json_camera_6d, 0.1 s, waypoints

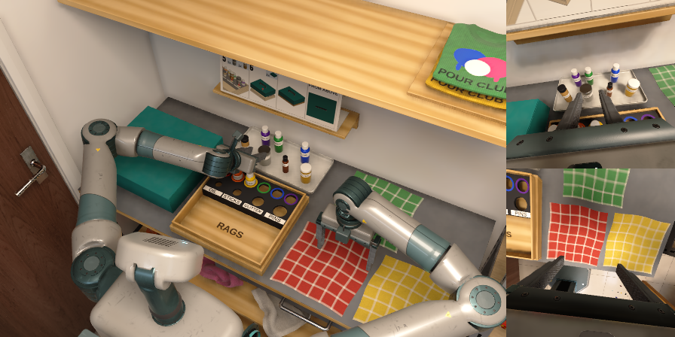R 243 227 1366, 7 64 77, 86 35 -37, 128. L 10 -50 1692, 44 -14 89, 86 35 -37, 41. Base. Camera 1404, -7 -64 -77
{"right": {"position": [0.243, 0.227, 1.366], "rotation": [0.507, -0.683, 0.526, 0.860, 0.352, -0.370], "gripper": 0.128}, "left": {"position": [0.010, -0.050, 1.692], "rotation": [0.259, -0.926, -0.275, 0.858, 0.351, -0.375], "gripper": 0.041}, "base": [0.000, 0.000, 0.000]}

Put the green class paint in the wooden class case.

{"right": {"position": [0.244, 0.227, 1.366], "rotation": [0.507, -0.683, 0.526, 0.860, 0.353, -0.370], "gripper": 0.128}, "left": {"position": [0.059, -0.108, 1.750], "rotation": [0.262, -0.923, -0.281, 0.859, 0.356, -0.369], "gripper": 0.041}, "base": [0.000, 0.001, 0.000]}
